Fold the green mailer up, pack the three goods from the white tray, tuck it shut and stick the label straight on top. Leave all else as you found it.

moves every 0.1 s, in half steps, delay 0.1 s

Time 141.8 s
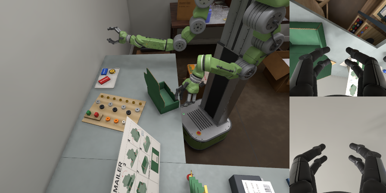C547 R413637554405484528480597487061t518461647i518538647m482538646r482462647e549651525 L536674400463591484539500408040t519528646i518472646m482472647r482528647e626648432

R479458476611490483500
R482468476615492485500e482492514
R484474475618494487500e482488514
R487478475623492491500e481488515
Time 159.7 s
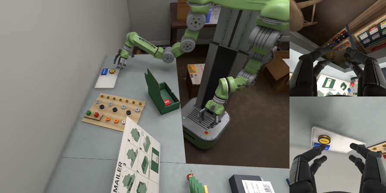C547 R421690522446578468549499413062t518461646i518539646m482539647r482461646e521667524 L571702381470591472568500427040t519528646i518472646m482472647r482528647e644676443

R455508551499462504500
R487500521
hold
hold
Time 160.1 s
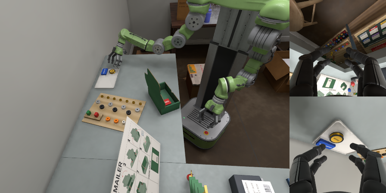C547 R413692531453577456568499427062t518461646i518539646m482539647r482461646e513659530 L571702381470591472569500427040t519528646i518472646m482472647r482528647e644676443

hold
hold
R499500501
hold
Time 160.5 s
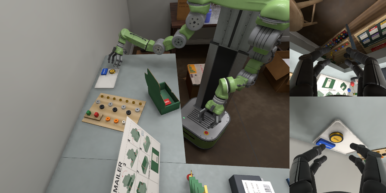C547 R413692530453577457568500426062t518461646i518539646m482539647r482461646e513659530 L571702381470591472569500427040t519528646i518472646m482472647r482528647e644676443

R501498499
hold
R503498500
hold
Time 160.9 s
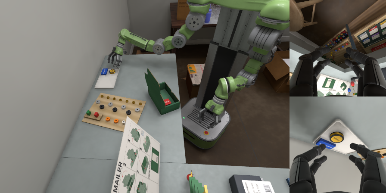C547 R413692530453577457568500426062t518461646i518539646m482539647r482461646e513659530 L571702380470591472569500427040t519528646i518472646m482472647r482528647e644676443

R494508495t500496500i500504500m500504500r500496500
R475528483
R466542475500502500500i500503500
R469542475
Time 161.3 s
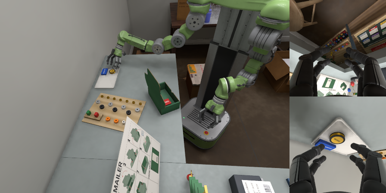C547 R408697527453577456567499426069t518458646i518542647m482542647r482458646e510658529 L571702381470591472569500427040t519528646i518472646m482472647r482528647e644676443

R481538483
R494534492
R503526497
R503510500
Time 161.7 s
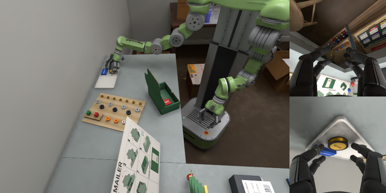C547 R405705525453577457567499426069t518458646i518543646m482543647r482457646e509658528 L571702381470591472569500427040t519528646i518472646m482472647r482528647e644676443

hold
hold
Rt500502500i500498500m500498500r500502500
Rt500508500i500492500m500492500r500508500
Rt500512500i500488500m500488500r500512500
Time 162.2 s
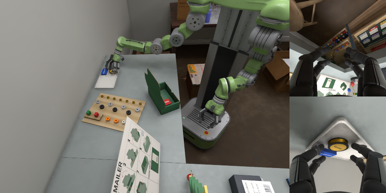C547 R405705525453577457567499426067t518459646i518543646m482541647r482459646e508657528 L571702381470591472569500427040t519528646i518472646m482472647r482528647e644676443

Rt500512500m500488500r500512500
Rt500512500i500488500m500488500r500512500
Rt500511500i500488500m500489500r500511500
Rt500503499i500493499m500495498r500504499
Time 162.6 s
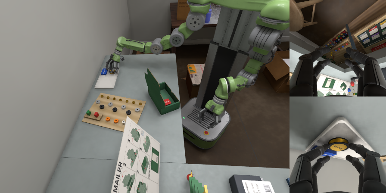C547 R405705525452577457567500426050t518470647i518536647m482527647r482473646e508657528 L571702381470591472569500427040t519528646i518472646m482472647r482528647e644676443

Rt500507497i500485497m500491496r500509497
Rt501512495i500477494m500486494r500514494
Rr500513496
Rt500516496i500476495m500489497r500511497
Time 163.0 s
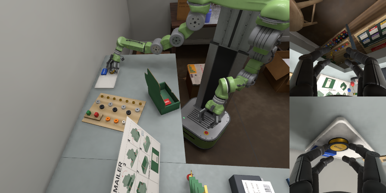C547 R405705525452577457567499426048t518470646i518534646m482514642r482486642e508657528 L571702380470591472569500427040t519528646i518472646m482472647r482528647e644676443

Rr500505499
Rm500497500
R504500501
R506468500
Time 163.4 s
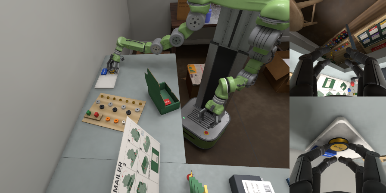C547 R405705525452577457567499426048t518471646i518534646m482509641r482491641e508657528 L571702381470591472569500427040t519528646i518472646m482472647r482528647e644676443

R510432495501502501500
R533416478501518501500t500514496i500478495m500502501r500498501
R567430458501538499500t500516496i500476494m500500501r500500501
R591450439501552499500
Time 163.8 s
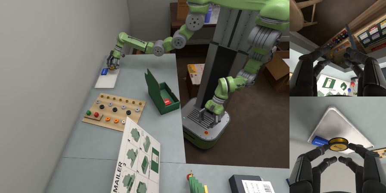C547 R412691521447577465556500417048t518470646i518534646m482509642r482490642e517664523 L571702381471591472569500427040t519528646i518472646m482472647r482528647e644676443

R601466432500560497500m500499499r500501499
R605478430500562497500r500501499
R605482430500562497500
R611482435500562500500
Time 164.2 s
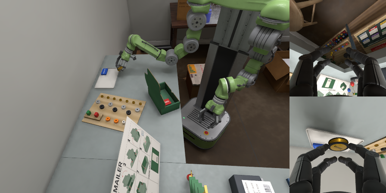C547 R434686507438578492513501401048t518471647i518534646m482508641r482491641e539675509 L571702380471591472569500427040t519528646i518472646m482472647r482528647e644676443

R617482443502562504500
R628484456503560508500
R634484467505558512500
R636486476505554515500
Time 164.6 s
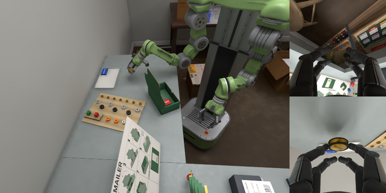C547 R460682498437574522469502405048t518471647i518534646m482508641r482491641e561678505 L571702380471591472569500427040t519528646i518472646m482472647r482528647e644676443

R635488478507550517500
R630488465507534517500
R623488446507516517500
R607490424507492517500
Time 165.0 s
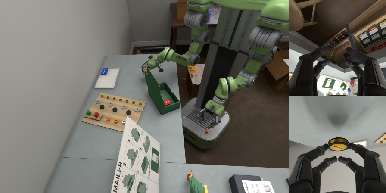C547 R488680490435564541447501415048t518471647i518534646m482508641r482491641e574677514 L571702380470591472569500427040t519528646i518472646m482472647r482528647e644676443

R591490404506472514500
R575492395505458510500
R563496390503450503500
R540502391501446490500
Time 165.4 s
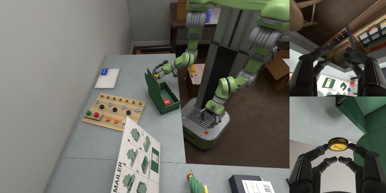C547 R504678468421557523472501404048t518471647i518534646m482508641r482491641e572677519 L571702380470591472569500427040t519528646i518472646m482472647r482528647e644676443

R518510396499446477500
R500520401498448469500
R489532413496452465500
R488554441497466473500
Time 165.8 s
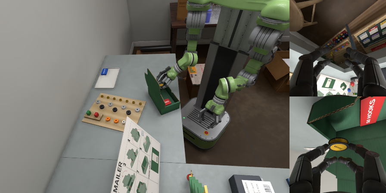C547 R505683446431572495509502400048t518471647i518534646m482508641r482491641e570677512 L571702380470591472569500427040t519528646i518472646m482472647r482528647e644676443

R494576471499482486500
R499584492500492494500
R501576499
R501560501
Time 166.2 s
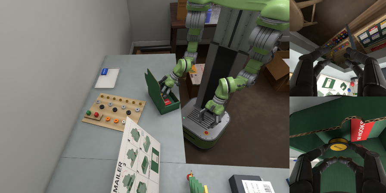C547 R505699442437577490517501401048t518471647i518534646m482508641r482491641e571679515 L571702380470591472569500427040t519528646i518472646m482472647r482528647e644676443

R501540501
R501520501
hold
hold
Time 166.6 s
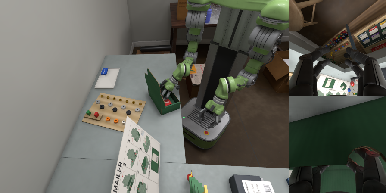C547 R505704442437577488517499401047t518470647i518533646m482508641r482491641e572680517 L571702381470591472569500427040t519528646i518472646m482472647r482528647e644676443

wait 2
Rt500514496i500482496
Rt500505499i500493499
Rt500499500i500501500
Rt500499500m500502500r500498500
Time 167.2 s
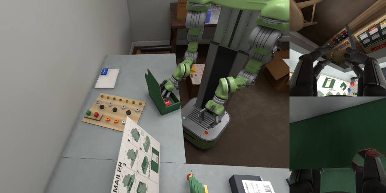C547 R505704442437577488517499402049t518468647i518533646m482508641r482491641e572680517 L571702381470591472569500427040t519528646i518472646m482472647r482528647e644676443

Rt500499500i500502500r500497500
Rt500499499i500503500m500503500r500497500
Rt500496500i500507501m500508502r500492502
Rt500490499i500515500m500523504r500478504
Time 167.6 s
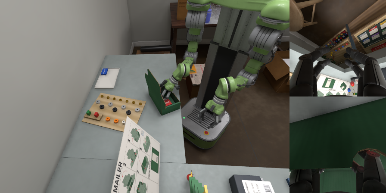C547 R505705442437577488517499402053t518465647i518534646m482512641r482488641e572680517 L571702380470591472569500427040t519528646i518472646m482472647r482528647e644676443

Rt500485500i500523500m500530505r500471505
Rt500483500i500530498m500532504r500469504
Rt500484500i500533496m500528502r500473502
Rt500484500i500533494m500524501r500474500
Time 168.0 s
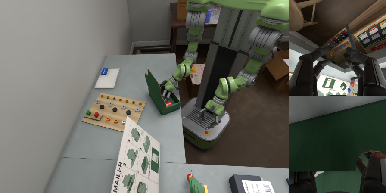C547 R505705442437577489517500402100t518447647i518563645m482546647r482456647e572680517 L571702380470591472569500427040t519528646i518472646m482472647r482528647e644676443

Rt500487500i500516498m500518500r500475498
Rt500494500i500502501r500478497
Ri500500501r500478496
R501500501r500481495
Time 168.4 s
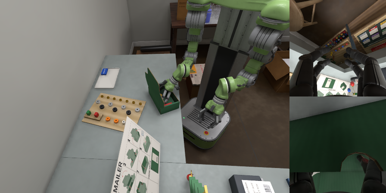C547 R505705442437577489517500402117t518436647i518569647m482563647r482437648e572680517 L571702380470591472569500427040t519528646i518472646m482472647r482528647e644676443

hold
Ri500507498m500501500r500487495
R500496503i500508497
R500464503i500509496r500488495
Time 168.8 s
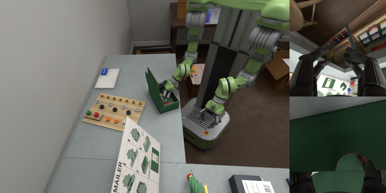C547 R505705442437577489517500402114t518436647i518566649m482564647r482434647e572680517 L571702380470591472569500427040t519528646i518472646m482472647r482528647e644676443

R500424500i500510496r500489496
R501402501i500512495r500491496
R503402508500504503500i500514495
R509418532501520514500r500492497
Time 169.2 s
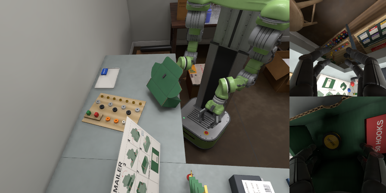C547 R505687443436576490517500401114t518436647i518566648m482564647r482434646e570677512 L571702380470591472569500427040t519528646i518472646m482472647r482528647e644676443

R515438559503538524500i500514495
R516462576502548528500i500510496r500494498
R511480584503552530500i500497501r500505502
R494490597503556524500i500490503r500509503
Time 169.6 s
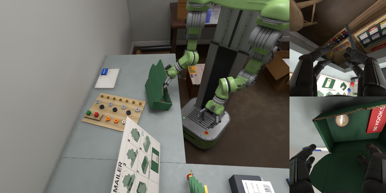C547 R507677458423563513485502401126t518436647i518579643m482564647r482427644e570675516 L571702380470591472569500427040t519528646i518472646m482472647r482528647e644676443

R474496605500558516500i500488503r500509503
R451504609497556503500i500490502
R436508609495552493500i500493501
R424510604494546489500i500496500
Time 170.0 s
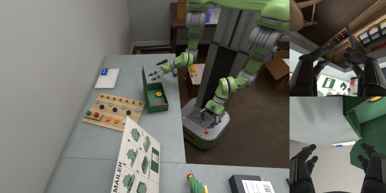C547 R498677482432561542447499415114t518436647i518566647m482564647r482435647e573674516 L571702380470591472569500427040t519528646i518472646m482472647r482528647e644676443

R414512597492538485500r500501500e482508454
R397514577491518484500e459512450 Le499502499
R384512555491496484500
R376510531489478482500
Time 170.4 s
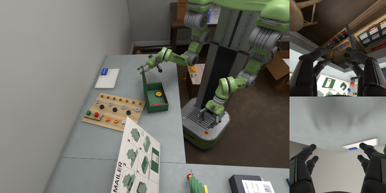C547 R477680498447571547435502424112t518436647i518564647m482564647r482436647e565676506 L571702380470591472569500427040t519528646i518472646m482472647r482528647e644676443

R371512516488466484500
R369514515489460488500
R372514520492460491500
R374514530497464495500
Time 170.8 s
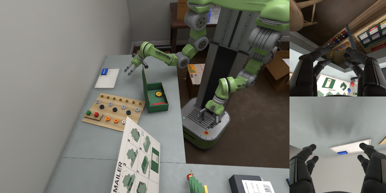C547 R449684501447580527458503410112t518436647i518564646m482564647r482436647e546673502 L571702380470591472569500427040t519528646i518472646m482472647r482528647e644676443

R376516543499468499500
R380518551502472504500
R381518555505474507500
R384520558506476508500
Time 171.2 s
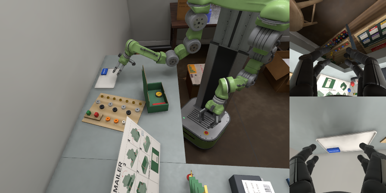C547 R423688511442580517477504403112t518436647i518564646m482564647r482436647e529669505 L571702381470591472569500427040t519528646i518472646m482472647r482528647e644676443

R384520558506476508500
R384520558506476508500
R390518555505476507500
R429510538503484505500
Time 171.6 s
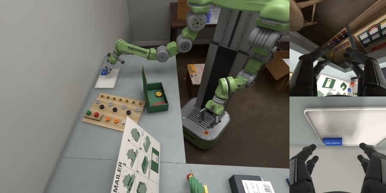C547 R397692522437578509495507400112t518436647i518564646m482564647r482436647e512660512 L571702381470591472569500427040t519528646i518472646m482472647r482528647e644676443

hold
hold
hold
hold
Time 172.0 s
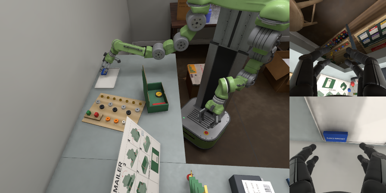C547 R394692524436576508497508400112t518436647i518564646m482564647r482436647e510659513 L571702380470591472569500427040t519528646i518472646m482472647r482528647e644676443

hold
R477524501503500500500t500504500i500495500m500496500r500505500
R459546501503502500500
R463548499i500495500m500496500
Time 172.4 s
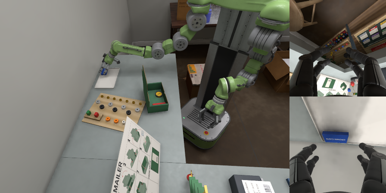C547 R390698524436577509497509400106t518439647i518561646m482561647r482439647e506656513 L571702381470591472569500427040t519528646i518472646m482472647r482528647e644676443

R479538500i500499500m500501500r500501500
R493528499t500505501i500488501m500489501r500511501
R501518501t500499500i500499500m500498500r500501500
R504512501t500503500i500493501m500494501r500506501
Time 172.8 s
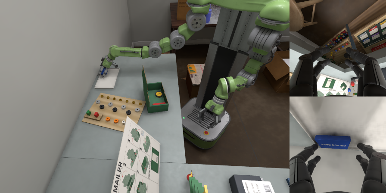C547 R386704524436576509496508400099t518442647i518558646m482555647r482446647e503654513 L571702380470591472569500427040t519528646i518472646m482472647r482528647e644676443

Rt500499499i500501500m500503499r500495499
Rm500503499
Rr500496499
Rt500503500i500496501m500498500r500503500
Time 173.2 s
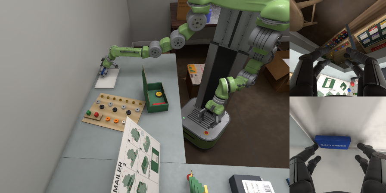C547 R386704524436576508496508400101t518442646i518559646m482558647r482442646e503654513 L571702381470591472569500427040t519528646i518472646m482472647r482528647e644676443

R504508498t500506500i500493501m500495500r500505500
R504506496501500499500r500506500
R504504496i500493501m500495500r500504500
R504504496503500500500
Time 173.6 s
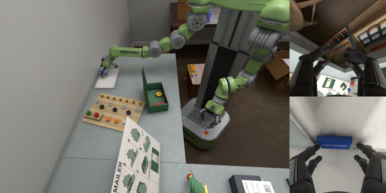C547 R386704523436576508496507400092t518447646i518555646m482553647r482447646e503654513 L571702380470591472569500427040t519528646i518472646m482472647r482528647e644676443

R505504494t500501500
R504504496t500498500i500498500r500502500
R503504497t500505500i500489500m500489500r500512500
Rt500514500i500477499m500477499r500523499
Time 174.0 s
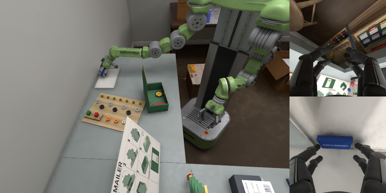C547 R386704522436576508496508400089t518447646i518552646m482550647r482451647e503655512 L571702381470591472569500427040t519528646i518472646m482472647r482528647e644676443

R504504501503500500500t500519500i500472498m500473498r500526498
Rt500497500i500505500m500508500r500491500
Rt501494500i500510501
Ri500513500
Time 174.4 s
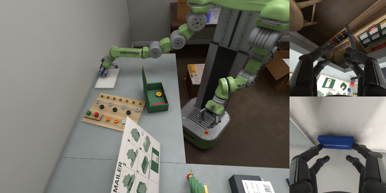C547 R386704523436576509496509400077t518451647i518544647m482542647r482458647e504655512 L571702381470591472569500427040t519528646i518472646m482472647r482528647e644676443

Rt501496500i500512500
Rt500502500i500509500m500501500r500499500
R504504501t500499500i500511499m500503500r500497500
R506500502499498499500i500511499r500498500
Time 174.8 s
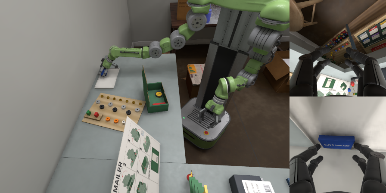C547 R386703523436576509496508400086t519449647i518551647m482550647r482450647e504655512 L571702381470591472569500427040t519528646i518472646m482472647r482528647e644676443

R507498504496496499500
R506498505
Ri500502500
R503496503499500501500i500496500
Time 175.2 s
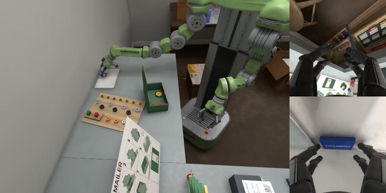C547 R387704523436577506498506400097t519447647i518560646m482552647r482448647e504655513 L571702381471591472569500427040t519528646i518472646m482472647r482528647e644676443

R503500503494500500500i500494501
R502508504489500501500i500493501
R502508504492500501500
R503504503496500499500i500496500
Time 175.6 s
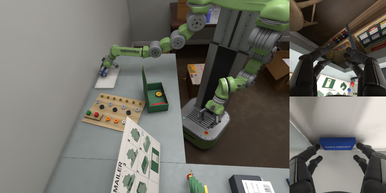C547 R387705524436576502498501400093t519447647i518556646m482552647r482448647e504655515 L571702381470591472569500427040t519528646i518472646m482472647r482528647e644676443

Ri500495500
R503502500500500500500i500495500
Rt500503500i500494501m500495500r500506500
Rt500508500i500488501m500487500r500513500
Rt500514500i500480500m500479499r500521499
